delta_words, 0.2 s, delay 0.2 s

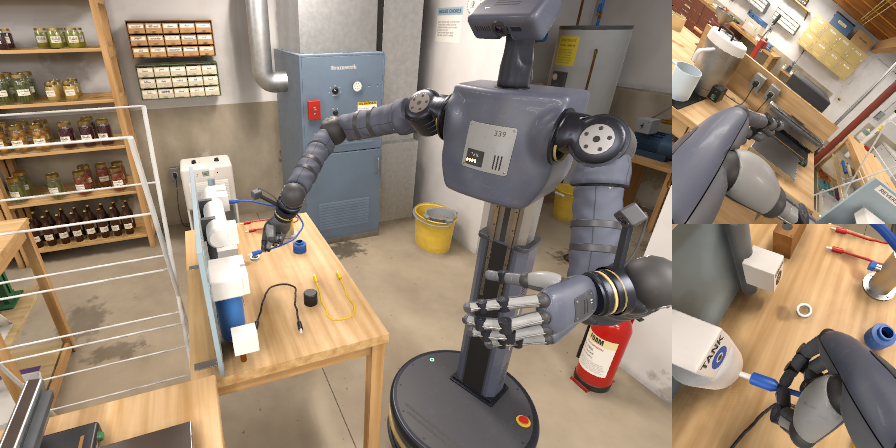R -230 642 1077, -28 85 -44, -33 34 88, 0, tips 18 37 107, 19 52 108, 6 45 62, -10 43 56, -22 42 51. L 205 341 460, -84 24 49, 53 9 85, 96, tips 15 12 123, 21 -106 124, 4 -106 125, -13 -107 122, -28 -104 102. Base. Camera 766, 0 45 89, 100 1 0

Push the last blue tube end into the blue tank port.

R left 1 up 1 cw 1 open 1t501511494i502490494m500500500r500500500l501500500 L right 0 B500500500
